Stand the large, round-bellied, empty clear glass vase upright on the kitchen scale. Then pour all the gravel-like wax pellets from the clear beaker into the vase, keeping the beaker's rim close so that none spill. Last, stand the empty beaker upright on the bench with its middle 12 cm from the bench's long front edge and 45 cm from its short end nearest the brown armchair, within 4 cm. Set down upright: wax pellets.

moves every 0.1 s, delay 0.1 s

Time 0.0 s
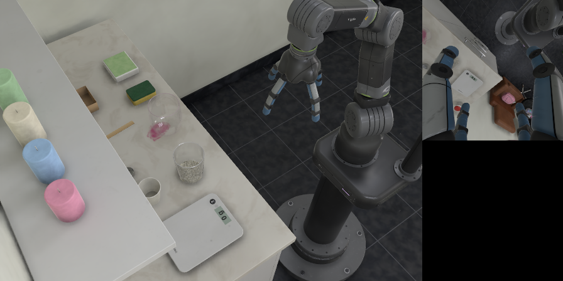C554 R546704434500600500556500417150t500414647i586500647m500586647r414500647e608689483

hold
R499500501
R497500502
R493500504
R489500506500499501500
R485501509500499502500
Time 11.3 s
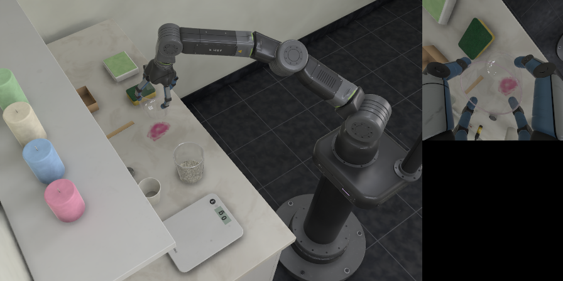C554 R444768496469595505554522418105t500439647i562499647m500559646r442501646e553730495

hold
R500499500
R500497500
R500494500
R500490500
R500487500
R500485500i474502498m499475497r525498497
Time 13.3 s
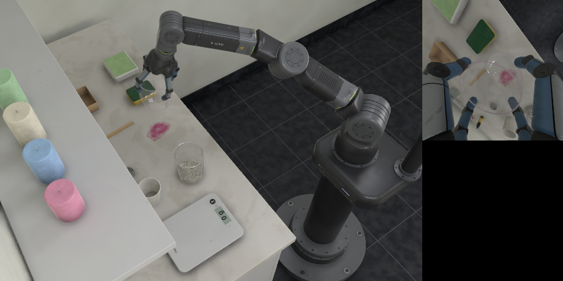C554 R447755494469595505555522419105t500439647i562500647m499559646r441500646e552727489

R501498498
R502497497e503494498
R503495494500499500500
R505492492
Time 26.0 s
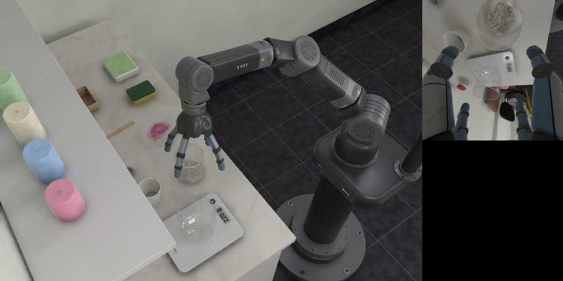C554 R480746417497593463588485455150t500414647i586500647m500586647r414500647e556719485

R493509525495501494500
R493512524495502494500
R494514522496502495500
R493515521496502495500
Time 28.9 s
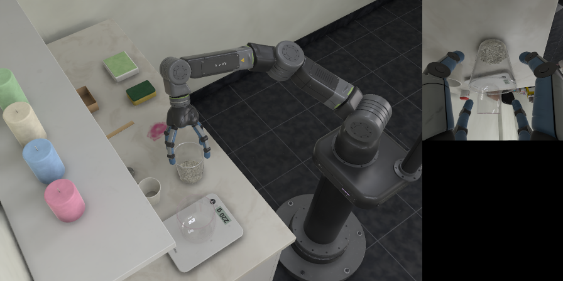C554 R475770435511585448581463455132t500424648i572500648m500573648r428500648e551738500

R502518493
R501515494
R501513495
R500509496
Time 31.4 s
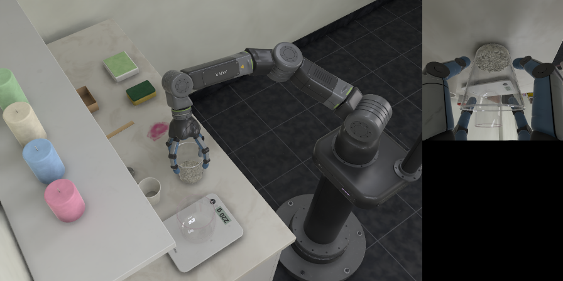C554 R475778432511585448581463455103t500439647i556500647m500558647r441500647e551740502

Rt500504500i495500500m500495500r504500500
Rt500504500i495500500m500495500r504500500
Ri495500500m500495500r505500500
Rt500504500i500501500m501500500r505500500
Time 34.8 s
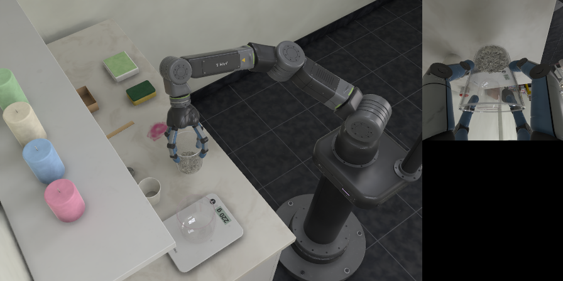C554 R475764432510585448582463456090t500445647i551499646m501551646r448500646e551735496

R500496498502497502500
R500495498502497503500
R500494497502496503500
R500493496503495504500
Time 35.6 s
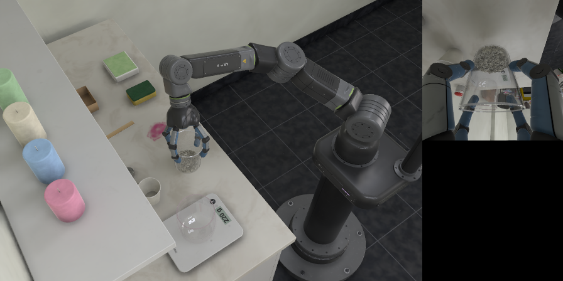C554 R475760430509589454588472462090t500445647i551499646m500551646r448500646e550732492

R499489492505492506500
R499489492505491507500
R499489491506491507500
R499488490506490508500
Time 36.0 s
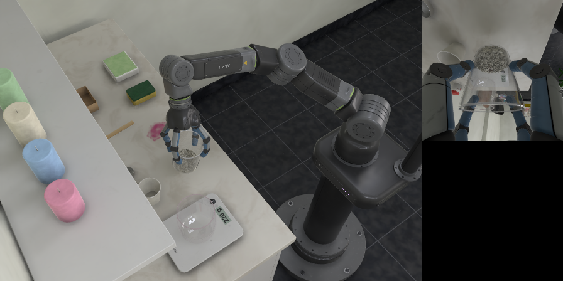C554 R475757428506592460593481470090t500445647i551499646m500551646r448500646e550729487

R499488489506490508500
R499489488506489508500
R498490487507489509500
R498490486507489509500
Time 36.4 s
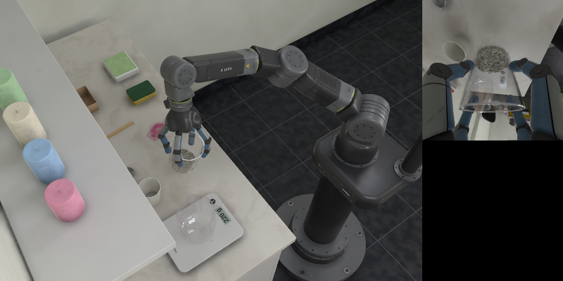C554 R474753424502594467598491481090t500445647i551499646m500551646r448500646e550727481

R498490485507489509500
R497490484507488509500
R497490483507488510500
R496490482508488510500
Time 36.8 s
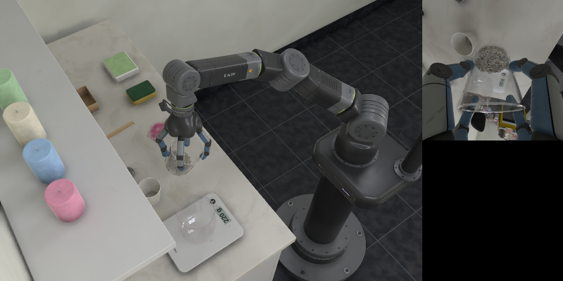C554 R473749418495597476600504496090t500445647i551499646m500551646r448500646e550724475

R496491481508488510500
R496491480508487510500
R496491481507487510500
R495491480507487510500
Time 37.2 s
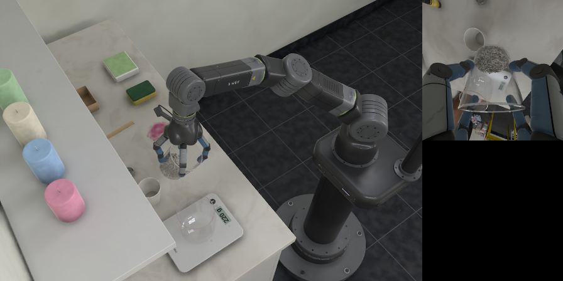C554 R472747413487598483599514509090t500445647i551499646m500551646r448500646e550723468

R495492479507488510500
R495493478507488510500
R495494478507488510500
R494495479507488509500
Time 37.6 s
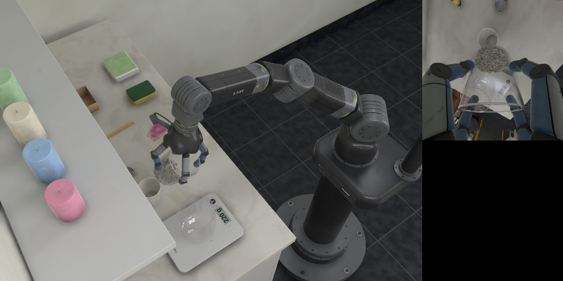C554 R470744406478597488594524525090t500445647i551499646m500551646r448500646e551722461

R495496479507488509500
R495497479507489509500
R496498480507489509500
R496499480507489509500
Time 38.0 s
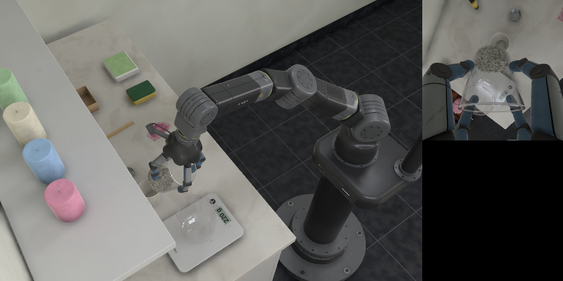C554 R468743399470595493586531540090t500445647i551499646m500551646r448500646e552721455

R497500480506490508500
R497501481506490508500e504497491
R497501481505490508500
R497501482505491508500
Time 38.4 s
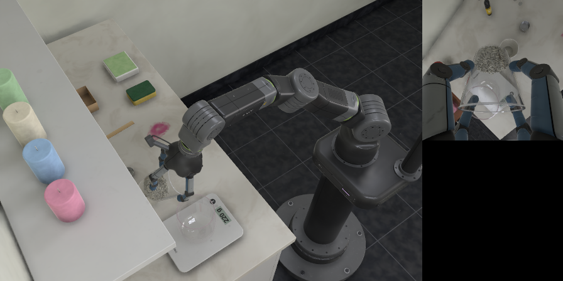C554 R467743393462592495578535552090t500445647i551499646m500551646r448500646e553721452

R497501482505491507500
R498501483505492506500
R497501485504492506500
R498502486504493506500
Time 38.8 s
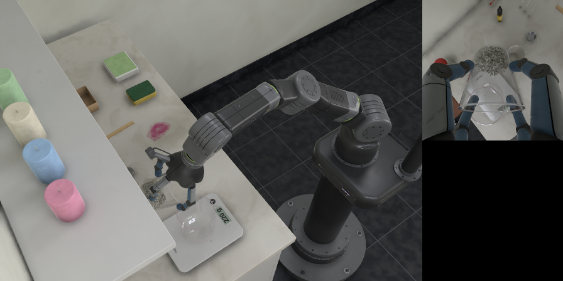C554 R465743387455589496569537562090t500445647i551499646m500551646r448500646e553721450

R498502486504494505500
R498502487504494505500
R498502489503495504500
R498502490503495504500
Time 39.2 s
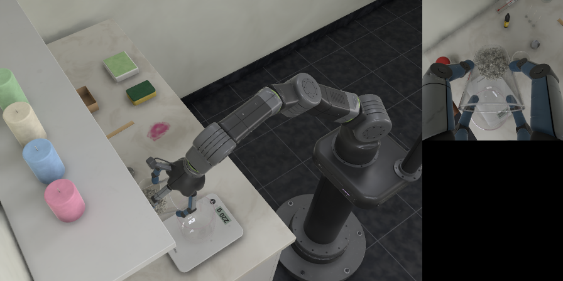C554 R464744382449586497561538569090t500445647i551499646m500551646r448500646e553721448

R498502491502496503500
R498502492502496503500
R498502494
R499501495501498502500
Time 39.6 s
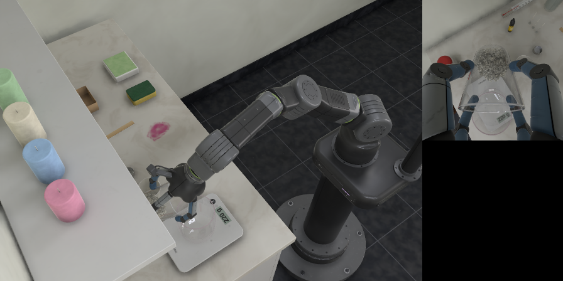C554 R464744379447585496557539573090t500445647i551499646m500551646r448500646e553722447

R499501497501498502500
R500500498
R500500499
hold
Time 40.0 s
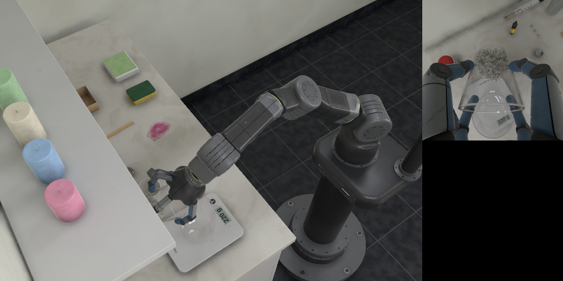C554 R463745378445584496554539574090t500445647i551499646m500551646r448500646e553722447

hold
hold
hold
hold
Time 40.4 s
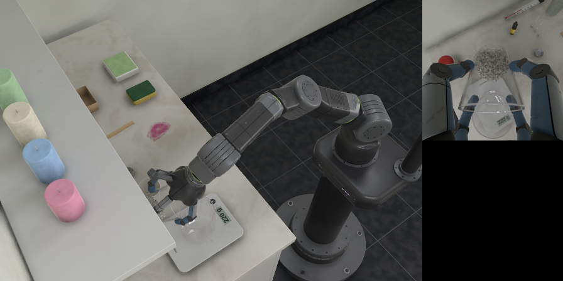C554 R464745378445584496554539574090t500445647i551499646m500551646r448500646e553722447

hold
hold
hold
Rt501516497i474501494m497476496
hold
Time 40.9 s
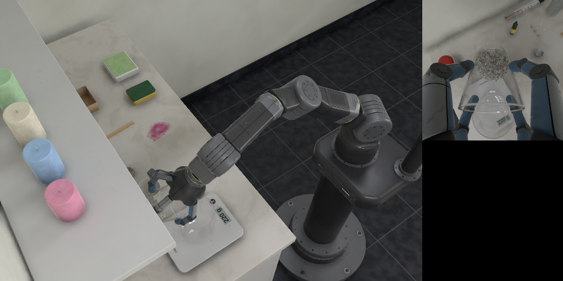C554 R464745378445584496554539574090t500445647i551499646m500551646r448500646e553722447

R500500500500500501500
R501500500500500502500
R501499501500500503500
R502499500500500503500
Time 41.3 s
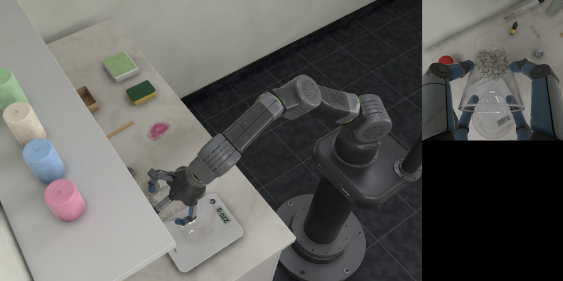C554 R464745378444583496554540574090t500446646i551500646m499552646r447500646e553721448

R502499500500500504500
R502499500500500505500t501516498i474499494m499475495
R502499501499500505500
R503500500499500506500
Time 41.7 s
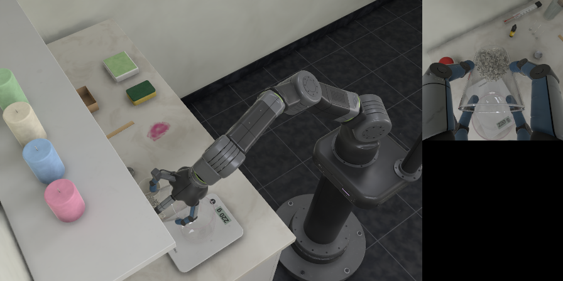C554 R464745378440580496552542574090t500446646i551500646m499552646r447500646e554719452

R503500501499500506500
R504500500500500507500
R504499500500500507500
R505500499500500507500e508489510
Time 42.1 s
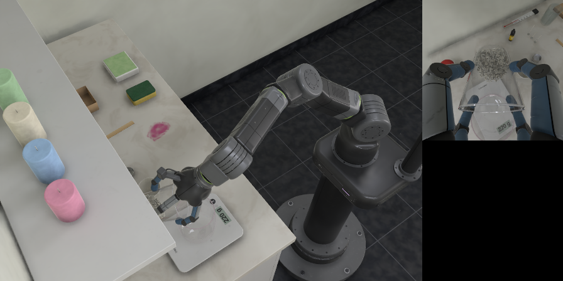C554 R465744378434575496548547574090t500446646i551500646m500552646r447500646e555717456

R504500500499500507500
R505500500499500508500
R504500501499500508500
R505499500500500509500
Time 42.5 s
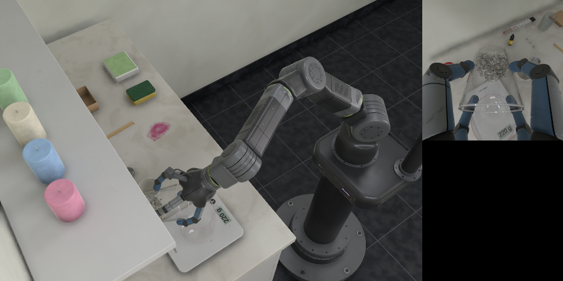C554 R466744378428569495545551574090t500446646i551500646m500552646r447500646e558713459

R505499500500500508500
R505499500500500509500t501516498i474498494r524503496
R505499501499500508500
R505500500499500508500
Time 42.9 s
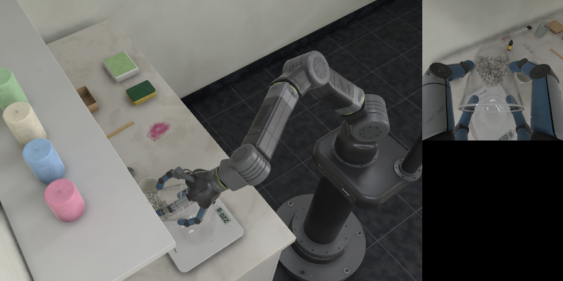C554 R468744378422562495539555573090t500446646i551500646m500552646r447500646e560710462

R505499500499500508500
R504500500500500508500
R504500501500500508500
R504500500500500507500
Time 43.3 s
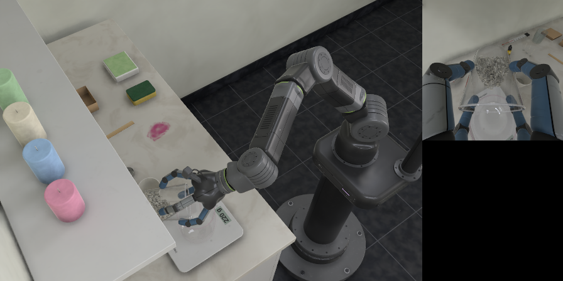C554 R469744378416554495534559573090t500446646i551500646m500552646r447500646e563708464

R504500500499500507500
R503499500499500506500
R503499501500500506500
R503499501500500505500
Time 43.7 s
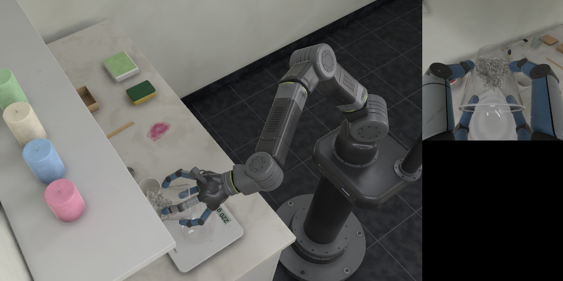C554 R470743378412547494529562573090t500446646i551500646m500552646r447500646e564706464

R503499500500500505500
R502499500500500504500
R501499499500500503500
R501499500500500503500
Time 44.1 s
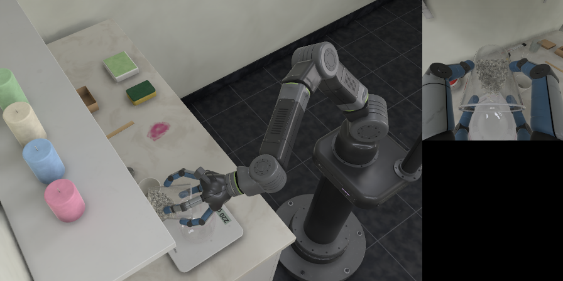C554 R471743379410543494526564573090t500446646i551500646m500552646r447500646e565705465

R501499499
hold
hold
hold
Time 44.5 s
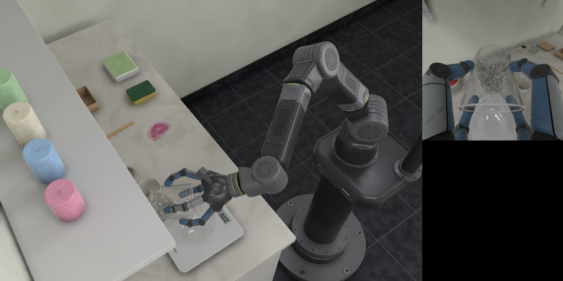C554 R471743378409541494524564573090t500446646i551500646m500552646r447500646e566705465

hold
hold
hold
hold
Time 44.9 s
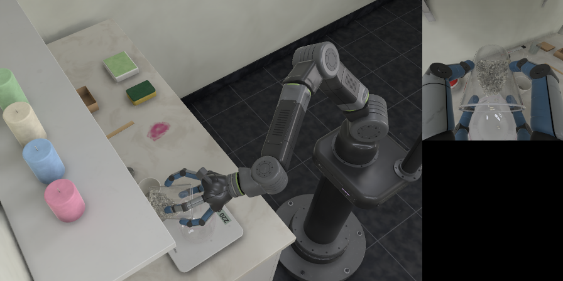C554 R471743378409541494524564573090t500446646i551500646m500552646r447500646e566705465

hold
hold
hold
hold
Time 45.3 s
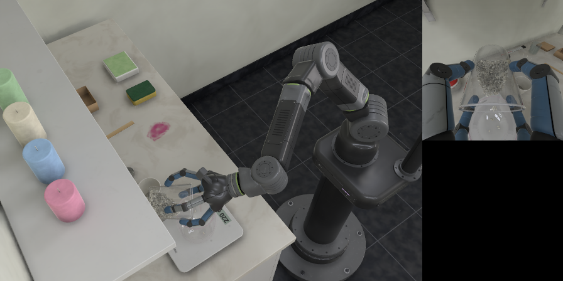C554 R471743378409541494524564573090t500446646i551500646m500552646r447500646e566705465

hold
hold
hold
hold
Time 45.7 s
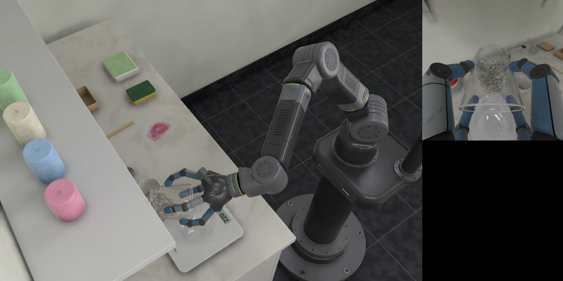C554 R471743378409541494524564573090t500446646i551500646m500552646r447500646e566705465

hold
R501500500500500501500
R501500501499500502500
hold
R501499501500500503500
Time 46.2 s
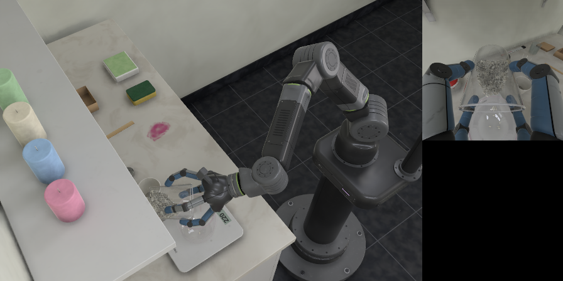C554 R471743378408540494523565572090t500446646i551500646m500552646r447500646e566705465

Rt501516498i473499494r523502497
R502499500500500503500
hold
R501499500500500503500
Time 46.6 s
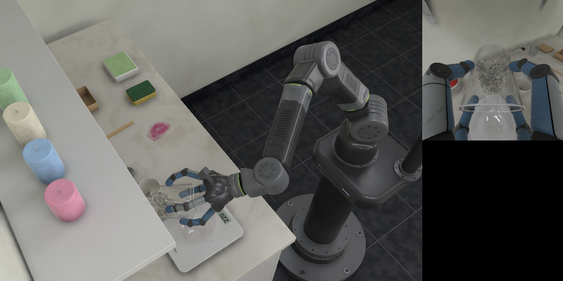C554 R472742378407537494522566572090t500446646i551500646m500552646r447500647e567705465

hold
R501499500500500503500
hold
R502500500500500503500
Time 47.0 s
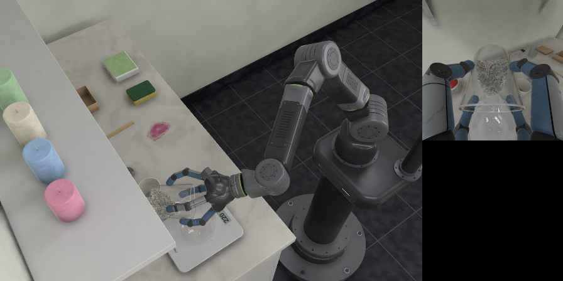C554 R472742378406534494520566572090t500446646i551500646m500552646r447500647e567704465

hold
R502500500500500503500
hold
R501499500499500503500
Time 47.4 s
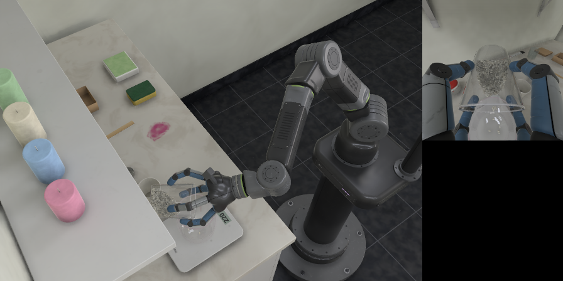C554 R472742379405532494518567572090t500446646i551500646m500552646r447500647e567704465

R501499500
R502499500500500502500
R502499500500500502500
R501500500500500503500
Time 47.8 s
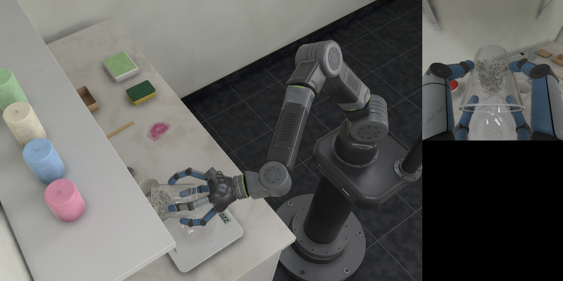C554 R473742379405529494516568572090t500446646i551500646m500552646r447500647e568704465

R501500500
R501500500500500503500
hold
R501500501500500503500
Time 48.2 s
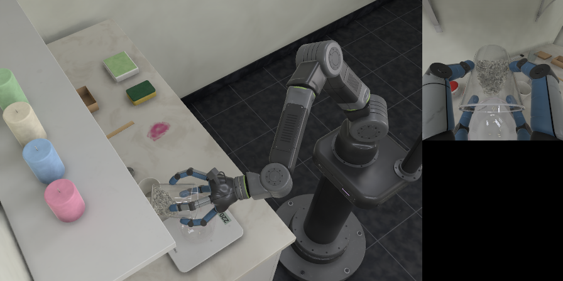C554 R473741378404526494514568572090t500446646i551500646m500552646r447500647e568704465

hold
R501500501500500503500e503497498
R501500500
R502500500500500502500
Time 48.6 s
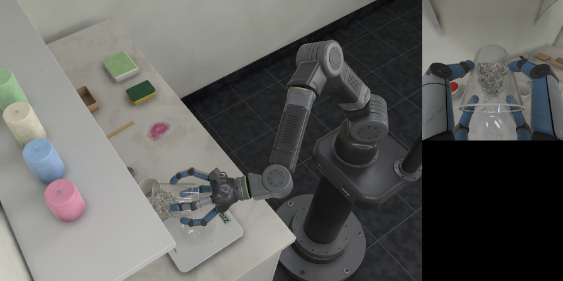C554 R473741379403524494512569572090t500446646i551500646m500552646r447500647e569703464

R502499500500500502500
R501499500500500503500t500519497i472500494m500472494r528500494
R501499500500500503500
hold
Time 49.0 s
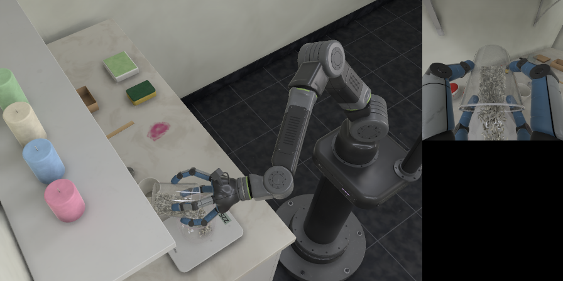C554 R474741379402521494510569572090t500446646i551500646m500551646r447500646e569703464

R501499500499500502500
R501499500500500502500
R501499500500500503500
R501500500500500503500
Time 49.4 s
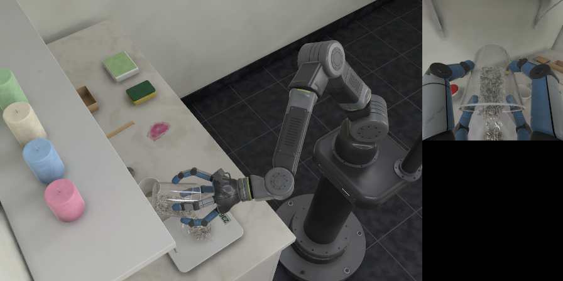C554 R474741379402519494509569571090t500446646i551500646m500551646r448500646e569703464

R501500500
R501500500500500502500
R501500500
hold
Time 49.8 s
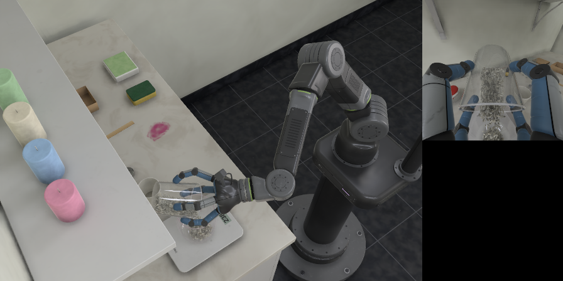C554 R474741379402516494507570571090t500446646i551500646m500551646r448500646e569703464

hold
hold
hold
hold
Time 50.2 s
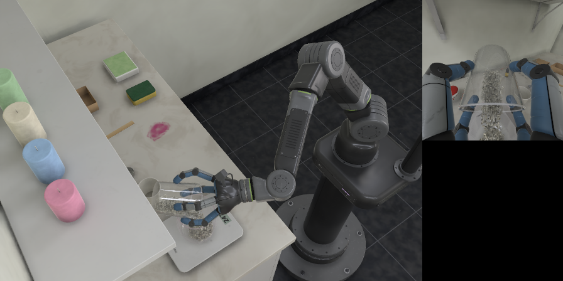C554 R475741379401516494506570572090t500446646i551500646m500551646r448499646e569703464

hold
hold
hold
hold
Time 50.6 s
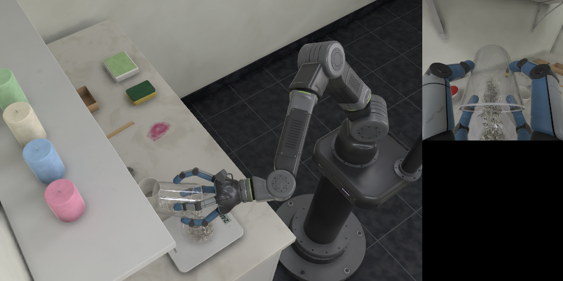C554 R475741379401516494506570572090t500446646i551500646m500551646r448499646e569703464

hold
hold
hold
hold
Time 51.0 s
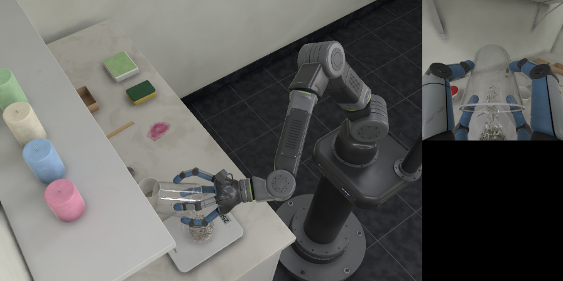C554 R475741379401516494506570572090t500446646i551500646m500551646r448499646e569703464

hold
hold
hold
hold
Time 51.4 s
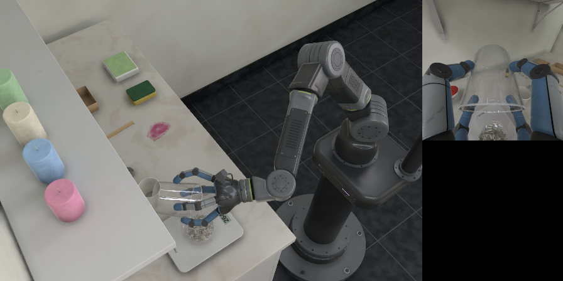C554 R475741379401516494506570572090t500446646i551500646m500551646r448499646e569703464

hold
hold
hold
hold
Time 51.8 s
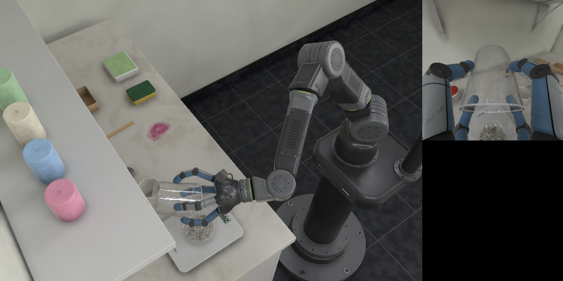C554 R475741379401516494506570572090t500446646i551500646m500551646r448499646e569703464

hold
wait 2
R500499501499500500500
R500499501498501499500
R499498502498501498500
